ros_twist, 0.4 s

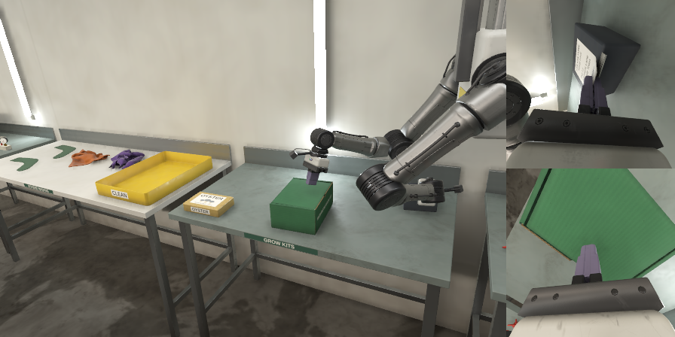R 568 -29 153, 21 24 -95, 70 -71 -3, 0. L 165 -131 90, 7 -89 -45, -1 45 -89, 0. Base. Camera 300 1194 710, 36 -86 -36, -93 -35 -9

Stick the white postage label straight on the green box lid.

right_twist: {linear: {x: 0.000, y: 0.000, z: 0.000}, angular: {x: 0.00, y: 0.00, z: 0.00}}
right_gripper: {position: 0.000}
left_twist: {linear: {x: -0.001, y: -0.014, z: 0.043}, angular: {x: 0.00, y: 0.00, z: 0.00}}
left_gripper: {position: 0.000}
cmd_vel: {linear: {x: 0.000, y: 0.000}, angular: {z: 0.000}}
